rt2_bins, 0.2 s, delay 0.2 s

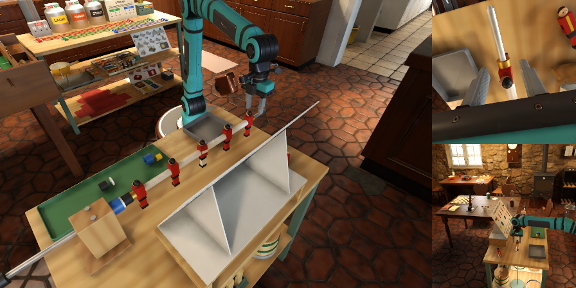R 624 306 173, 0 0 -100, 70 72 0, 47. Base. Camera 1393 177 672, -75 -2 -66, -2 100 0

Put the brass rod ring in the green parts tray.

0 128 127 125 128 128 128 146 128 128 128
